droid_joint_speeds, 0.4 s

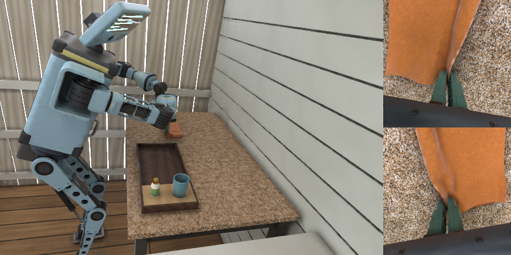R joints 93 -1 -89 75 65 -86 -10, 480 74 25, 9 -1 -100, 99 -6 9, 6. L joints 89 55 -83 102 70 -77 -45, 496 302 24, 9 0 -100, -99 6 -9, 5. Torso joints 439. Base. Camera 117 -1199 699, 34 84 -43, 94 -32 13

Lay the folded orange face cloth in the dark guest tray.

[0.24, -0.04, 0.22, -0.12, 0.21, -0.25, -0.17, 0.96, 0.27, -0.08, 0.17, -0.12, 0.26, -0.37, -0.12, 0.96, 0.001, 0.001, 0.000, -0.001]
